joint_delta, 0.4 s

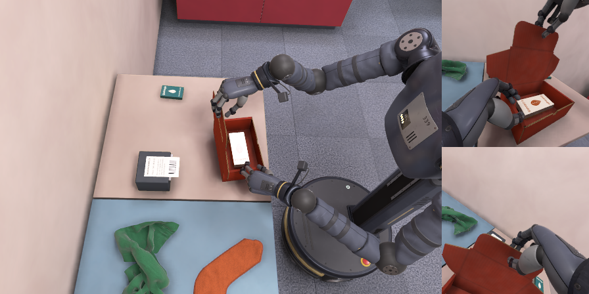R joints 43 13 -24 105 17 -80 26, 647 -97 272, 35 19 -92, 92 11 38, 16, tips 15 31 124, 23 62 125, 6 62 125, -10 40 66, -22 39 60. L joints 12 17 -28 106 35 -41 41, 535 -2 94, 12 -77 -63, -98 1 -19, 26, tips 15 -26 124, 23 -67 125, 6 -67 125, -10 -40 66, -21 -39 60. Torso joints 718. Base. Camera 724 520 1134, -7 -50 -86, -100 3 6

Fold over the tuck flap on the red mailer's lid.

R498500499497499504500489t500504500i500492500m500492500r500500500l500500500 L497499499495498507498499t500500500i501499500m500500500r500500500l500500500 B500500500
